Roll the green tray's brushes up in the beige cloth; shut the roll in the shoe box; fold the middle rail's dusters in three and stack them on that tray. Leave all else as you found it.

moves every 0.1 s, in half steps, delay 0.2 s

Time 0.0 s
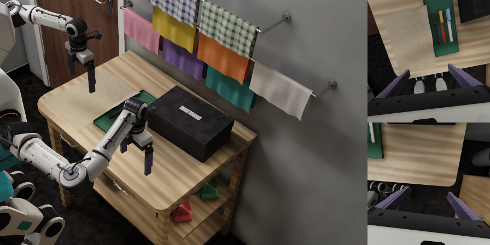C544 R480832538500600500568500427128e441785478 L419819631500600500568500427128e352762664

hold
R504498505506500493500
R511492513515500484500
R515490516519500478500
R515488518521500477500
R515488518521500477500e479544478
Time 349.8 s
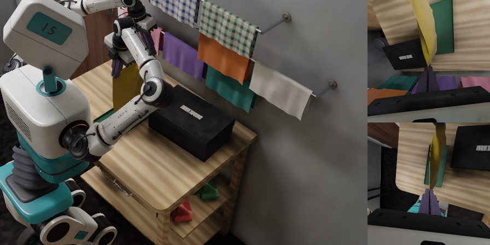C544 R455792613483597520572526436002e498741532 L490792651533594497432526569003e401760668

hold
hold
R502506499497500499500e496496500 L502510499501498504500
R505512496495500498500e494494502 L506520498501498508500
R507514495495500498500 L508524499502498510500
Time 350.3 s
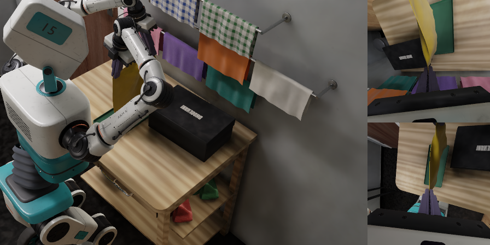C544 R455793612484597519573525436002e497741532 L490793651532595498431525569003e402760668

R506514498494500496500 L508524499504498509500
R506516498494500496500 L506524500504498509500
R505514496494502496500 L506524498502498510500e517498483
R507514495495502498500 L506524498502500510500
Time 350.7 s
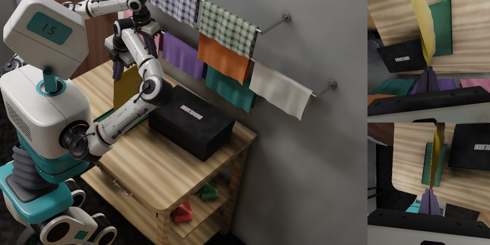C544 R457796612486598515573520435002e497741534 L492798651525597500429518568003e407761665

R505514496495500498500 L506522500503500507500
R506514498494500496500 L506524500503498507500
R506514498494500496500 L506522500503498507500
L504512499
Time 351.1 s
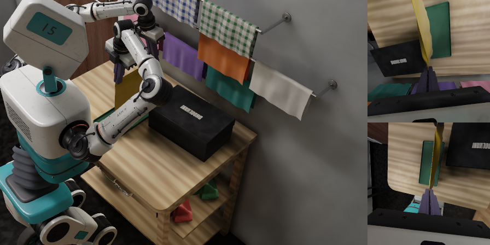C544 R458799611489599511573516434002e496741535 L493803650518598501427512567003e411762662

L502504499501500502500
hold
hold
hold
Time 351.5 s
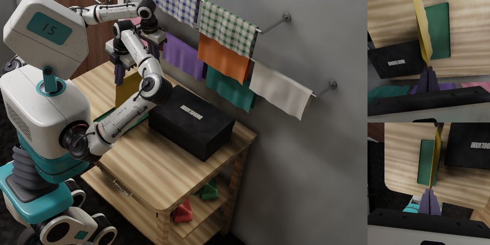C544 R458800611489599510574514434002e496741536 L494805650516599502427510567003e412762660

hold
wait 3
R499508503497500499500 L500510504
R498516505 L498520507498500501500
R495520508497500499500 L497524508
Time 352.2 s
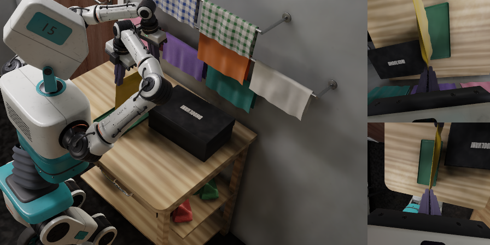C544 R458800611490599510574514434002e496741537 L494805650516599502427510567003e412763661

R491520510497500497500 L493522509499500503500
R482520515 L484520515496500501500
R475520520499500498500 L478520521494502500500
R473520525499500498500 L473520525494502500500
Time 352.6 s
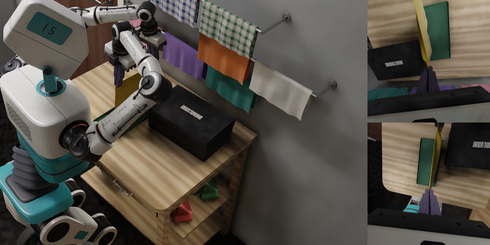C544 R457804613491599507574511433002e495741541 L492810652515599501427510567003e410765664

R471522526e479494534 L471522526494500500500
R472522523499500498500 L473522525494500500500
R477522519 L478522521494500502500
R483524517 L481522518497500503500
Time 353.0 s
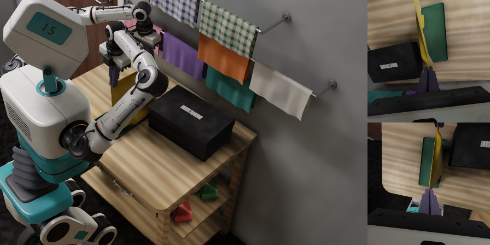C544 R451809618493600507574510433002e491741548 L486815658515599496427514567003e404769671

R484524515498500501500 L484524515498500505500
R482524515 L484526515498500505500e486508509
R484526515499500498500 L484526515497500503500
R485526512 L484524515497500503500
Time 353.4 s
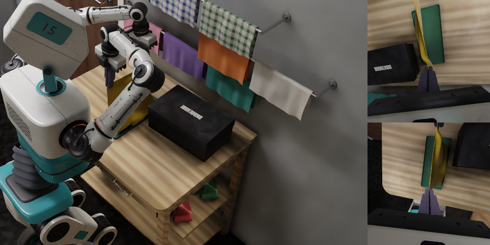C544 R447814622493600506574509433002e489742554 L482820661512599493427514567003e401772674

R483524513 L486526514498500505500
R485526512 L486526514500500506500
R487528511 L486528514501500508500
R487528511 L488528513503500507500
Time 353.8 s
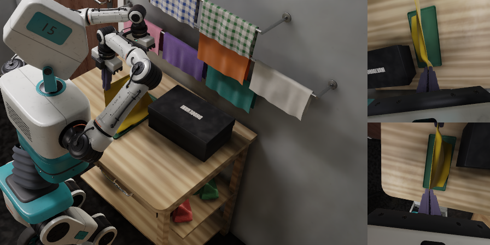C544 R443820625494600506574508433002e487744558 L479826664509599491426513566003e399775675

R488526509 L489526511504500509500
R491516505 L492516507
hold
hold
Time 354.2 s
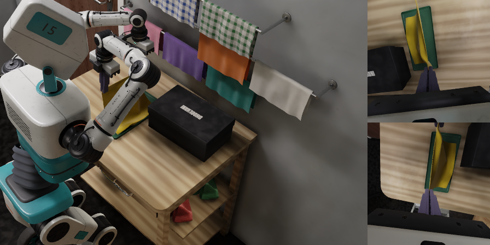C544 R441825627494600506574508433002e486746562 L476831667503600493426507567003e400777675

hold
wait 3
R498500501 L501500502
R494500507e491496505 L496500506
R489500511e486496509 L489500511497500499500
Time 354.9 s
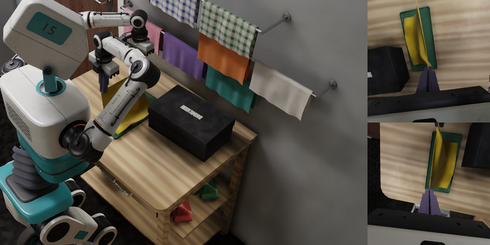C544 R441826627494600506574508433002e486746562 L476831667503600493426507567003e400777675

R485500512 L486502514
R485500512 L488502513496500500500
R485498512 L487500511496500500500
R485498512 L486500514497500497500
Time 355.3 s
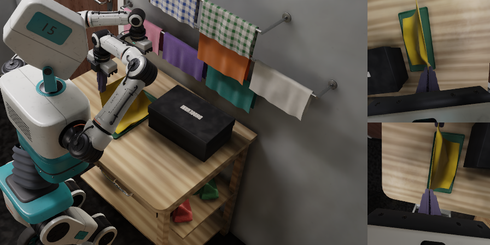C544 R438826630494600506574508433002e483746564 L474832669503600491426509566003e397778677

R485500512 L486500514
R485500512 L488500513497498499500
R485500512499500503500 L487502511496500500500
R486500514 L486502514e483498506
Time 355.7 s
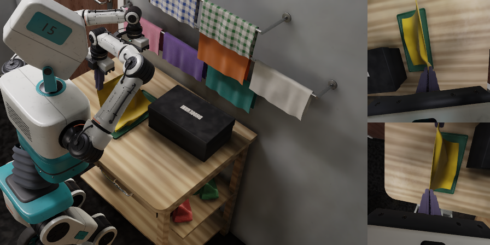C544 R435825632494600506574508433002e480746567 L471832672505599489426511566003e393779679

R486500514 L488500513497500499500
R487500511 L489500511
R491500505 L492500507497500499500
hold
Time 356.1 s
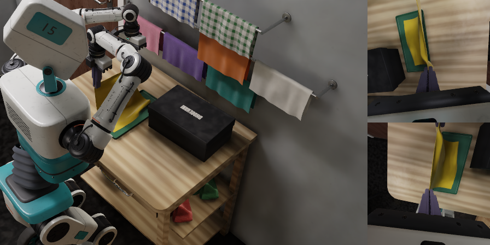C544 R432825635493600505574509433002e478747570 L468832674506599486426513566003e390779681

hold
hold
hold
hold
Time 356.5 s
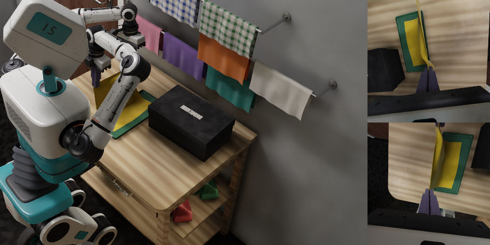C544 R432825636493600505574509433002e478748570 L467832675506599485426514566003e389779681

hold
hold
R508500493 L508500493501500502500
R517500483503502501500 L514500486502500506500
R522500479e524490472 L518502485503500507500
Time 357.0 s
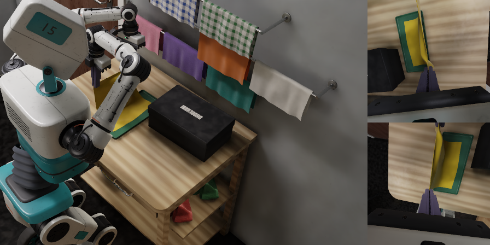C544 R432825635493600505574509433002e478747570 L468832674505599485426514566003e390779681

R522500479503500501500e521492475 L518502485500500506500
R519502482501498502500e521496477 L517500487500500504500
R519502482501500502500 L517502487502500506500
R518502480 L518502485502500506500
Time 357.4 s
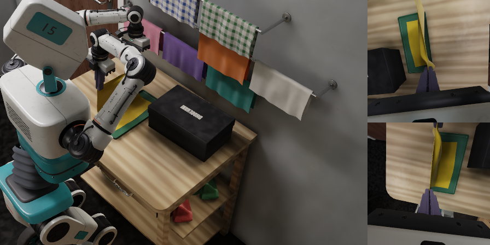C544 R437826631492599508574511434002e483746564 L471832671500599486425510566003e397778677

R517502483501500502500 L516502485501500504500
R516504485 L515504488500500504500
R515508484 L515508488500500506500
R515512484 L517512487502500506500
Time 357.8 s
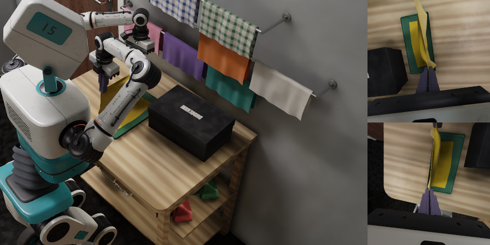C544 R441826627491599509574513434002e488746560 L475833668496599487425506566003e403778674

R514516486501500502500 L515516488502502506500
R512518487 L515520488
R512522487 L515522488501500504500
R512522487 L515522490501500504500
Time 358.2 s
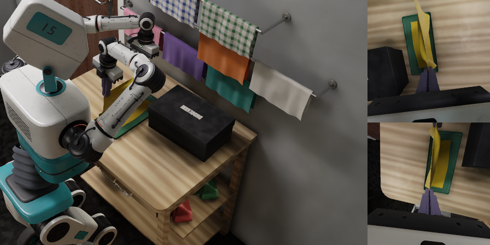C544 R444829624490599510574514434002e491747557 L478836665492599487425503567003e409779670

R514524486 L515522488501500504500
R514524486 L515522488500500504500
R512522487e508500488 L515522490
R511520485 L515520488
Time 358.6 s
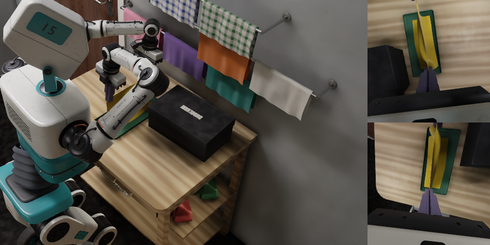C544 R447834622490599510574514434002e494749555 L481841662488599487425500566003e414782666

R512518487 L513518489500500500500
R512518487 L515518488498500501500
R514518486 L515518488
R513518484497500499500 L515518488
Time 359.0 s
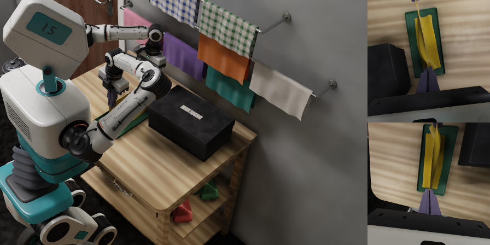C544 R450838619490599510574514434002e496750553 L484845659487598486425500566003e418784663

R512518487497500497500 L515518490500500500500
R512520487497500497500 L515520490499500503500
R512520487497500497500 L515518490
R511518485497500497500 L515518488
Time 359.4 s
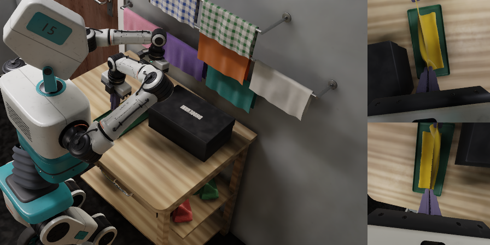C544 R453842617492599508574512434002e498751552 L487849657486598485425499566003e422787659

R512518487497500497500 L513516489500500500500
R507512491 L509512495
hold
hold
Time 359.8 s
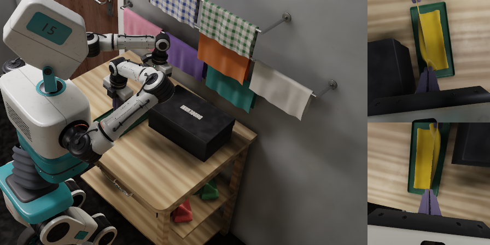C544 R455846614494600507574509434002e499752551 L490853654485598485425499566003e425789655

hold
hold
R499502498497500499500 L503498501505502496500
R501502497 L506496500508502493500e487484516
R500502496496500500500 L506496500510502492500
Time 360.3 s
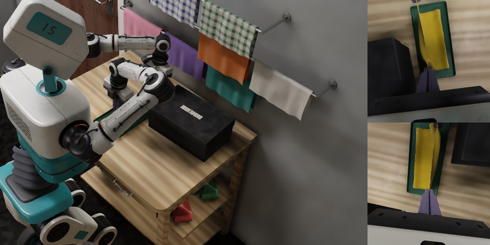C544 R456846614494600506574509433002e498752551 L490853654486598486426499567003e424789656

R502504495 L506496498511500494500
R502504495497500499500 L506498498511500494500
R502502495497502497500 L506498498510500492500
R500502496 L506496498510500492500
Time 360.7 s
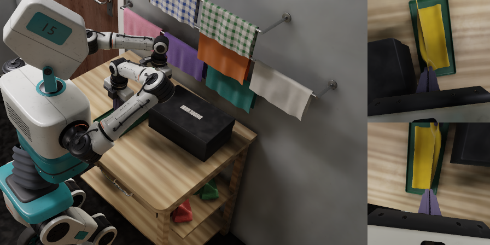C544 R456847613495600505574507433002e499752552 L491852653491599494426498567003e422786659

R501502497497500499500 L504496499508500493500
L503498501505500496500
hold
L502500499
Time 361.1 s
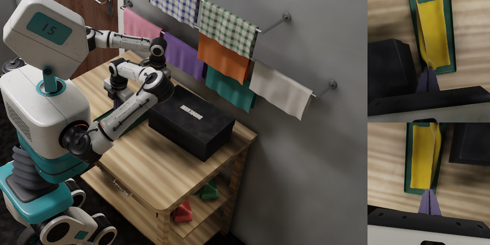C544 R457847613496600503574505433002e498752552 L492852653496600499426497567003e420784661

hold
L500500500501500497500
R498502501497500499500 L501500502502500489500
L503500501503500480500
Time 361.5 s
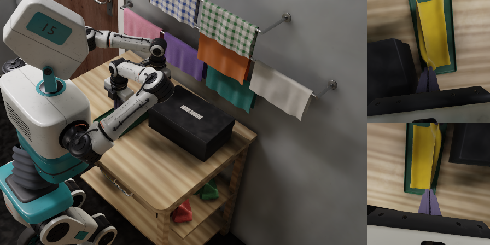C544 R457847613496600503574505433002e498752552 L492852653496600500426497567003e420785661

R498502501 L503500501501500474500
R498502501499500498500 L502500499499500475500
R496504501 L499500498498502477500
R496504501 L500502500496502478500
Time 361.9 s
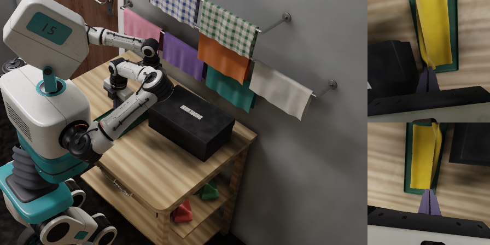C544 R456848613497600502574504433002e497752554 L493852653513599501427509567003e411784670

R497504503497500499500 L498504501493502481500
R495506504 L497504503491502482500
R493508505497500497500 L494506507491504482500
R492508507 L492506507491504482500e450510527
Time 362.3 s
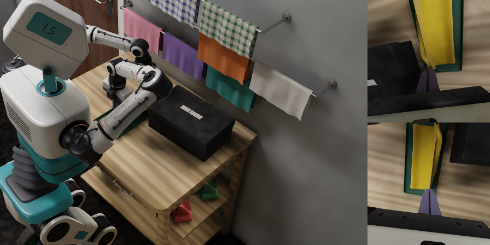C544 R455849614498600501574502433002e496752556 L492853653527596497430522568003e402787676

R492510507497500497500e486496518 L490508508490504485500e453514524
R492510507 L489506511491502486500
R493506505499500498500 L492506507495502491500
hold
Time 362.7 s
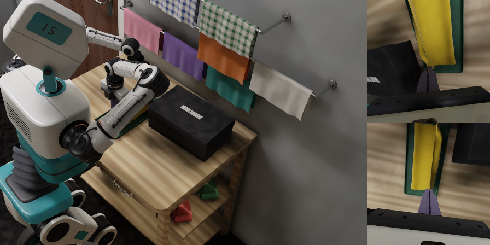C544 R454851615500600499574500433002e493752560 L490854655539592490435535568003e392791682

hold
hold
R493504509497500499500 L494502507492500497500
R485510516497500497500 L489504511486502490500
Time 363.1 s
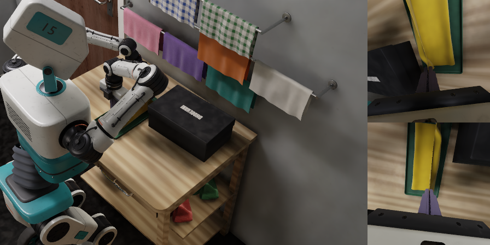C544 R453851615500600499574500433002e493752560 L490855655540591489436536568003e390791682

R479514519496500495500 L486508514485504489500
R481516518496500495500 L487508511485504489500
R483516517496500495500 L486510509485502489500
R484518515 L487510511485502489500
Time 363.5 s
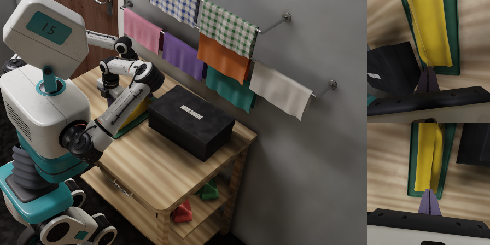C544 R450854619503600496574495433002e488754567 L487856657546586478441548565003e382796685

R484520515496500495500 L487512511484504491500
R486520514496500495500 L489512511484504491500
R486522514496500495500 L489514511486502490500
R485522512498500494500 L489514511486502490500
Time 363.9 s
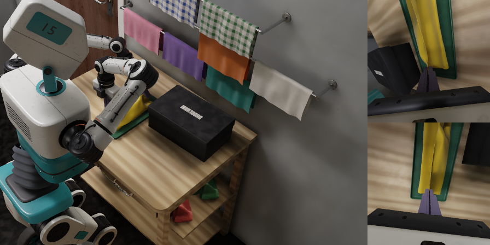C544 R446858622507600493574491433002e483757574 L485858660552579467446560560003e374802686

R485524512496500495500 L489516511486502490500
R487524511497500497500 L491514510486500490500
R492516507 L494510507492500495500
hold
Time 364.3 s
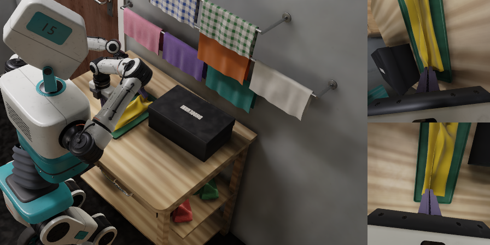C544 R443863625510599491574486434002e478761579 L482862662557571459451569553003e369808686

hold
hold
R498500501499498498512 L501498502500500500511
L499496503
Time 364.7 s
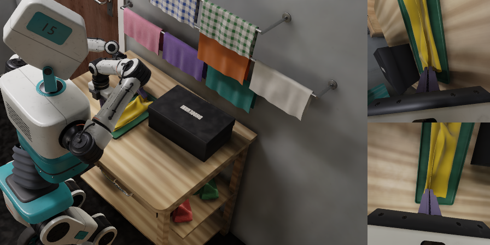C544 R443864625510599491574487434002e478761580 L482862662557570458452570552003e368809685

R496498501e490494502 L497494503
R496498501 L497494503
R495500504501500502500 L495496504e494492502
R494500507 L494496507
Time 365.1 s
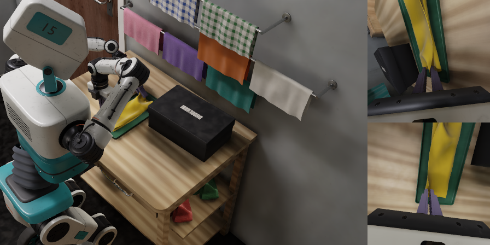C544 R442863626511599491574486434014e476760580 L481861663557570458452570552014e368808686

R492500507503500503500 L490494508
R488500509504500505500 L485494512
R487498511504502505500 L479494519503500501500
R486498514504502505500 L476494522
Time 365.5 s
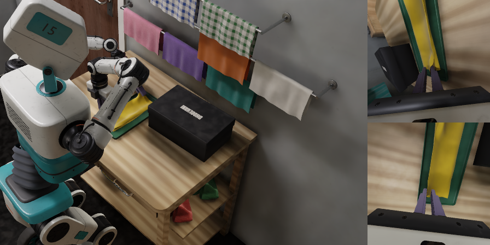C544 R440863627508599493574489434014e476761580 L479860665558570458452570552014e366807686

R484498515504500505500 L474492523503500503500
R484498515504498505500 L476492522
R489498511504500505500 L481488518503500503500
R492496507503500503500 L487486511504500505500
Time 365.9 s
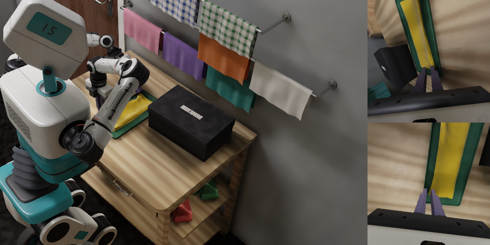C544 R437863630505600495575494434014e476762581 L474858669556572460451568554014e361806686

R497488503503500503500 L493482505505500507500
R501480502503500503504 L498478501507498508504
R506470500 L499472496510498509500e514472503
R508460499503500501507 L498464494511498513508e514464503
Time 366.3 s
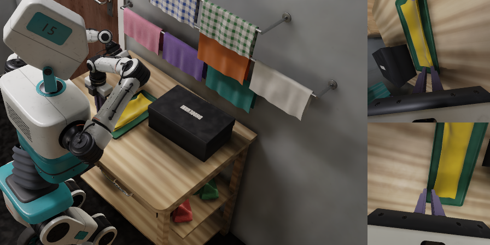C544 R436861631502600498575497433014e478761580 L472854671553576463447564556014e361803687

R508448499 L498458494512498515500e522462502
R512440498501500502512 L499454492515498516504e530458501
R516434496 L499450492516498520500
R518438496501500502500e511470472 L500450489516498520500
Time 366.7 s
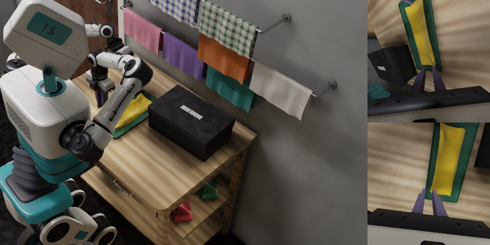C544 R438850631501600499575499433026e480756575 L472845670546584472441553561026e366794687

R511460496e504478483 L502468493511498511500
L499490498
hold
hold
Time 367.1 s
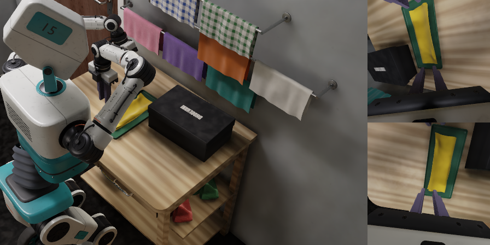C544 R441841630500600500575500433026e482752571 L472838668538590479435542564026e371788687

hold
hold
R515486488499488496500 L509494495498488501500
R531472475496476495503 L515488488497476503503
R543468467496474495500 L516482485497474503500
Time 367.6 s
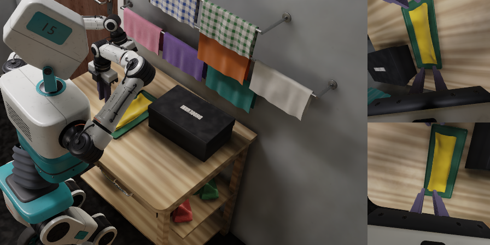C544 R441841630501600500575499434026e482752570 L472838668538590479435542563026e372788687

R547474467495476493505 L514478491498476501505
R547476467495476491500 L512476491497476499500
R548476469495476491500e514486469 L513476489497476499507
R551476470494476489500 L515476488497476499500
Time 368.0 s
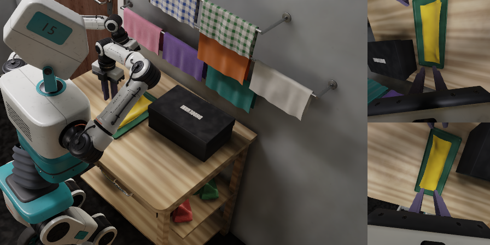C544 R450834623506600497586494450031e488749563 L475834666541590485423543548031e374785686

R551478470494476489503 L515478488497476499500
R551478472496476489500 L515478488497476497500
R554478473495476487500 L514478486497476497503
R557478474495476487500 L516476485497476497500
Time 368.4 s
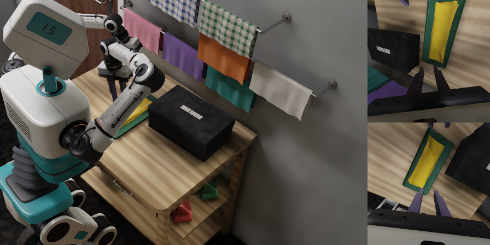C544 R461829617513599496593486467034e492747556 L478829663544589491416544532033e376782685

R557478474497476486503 L516476485497478497500
R557478474497478486500e509486462 L516478485497478497500e514478492
R557478476497478486500 L517478483499478496503
R558476478498476484500 L517478483499476496500
